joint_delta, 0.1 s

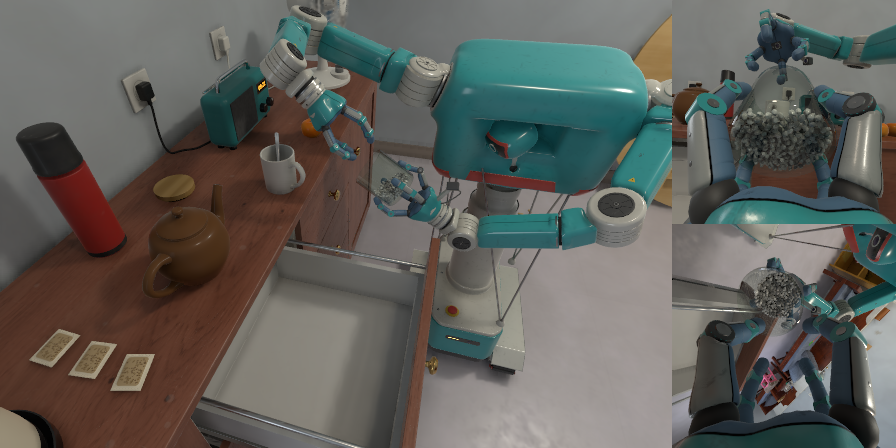R joints 92 117 -78 113 -26 79 121, 345 -363 372, 0 71 -70, 31 67 67, 55, tips 0 -35 123, 34 0 123, 0 34 123, -34 0 124. L joints 80 -4 -95 72 -101 -52 -49, 326 -291 274, 0 -86 52, -66 39 65, 81, tips 0 47 123, 50 0 123, 0 -48 123, -46 0 123. Torso joints 252. Camera 1022 -207 770, -71 -22 -67, -28 96 -2

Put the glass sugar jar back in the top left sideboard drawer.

R571489440506488504516501t500500500i500500500m500499500r500500500 L502501502503502502498485t500470492i457500487m500543486r542500485 T499
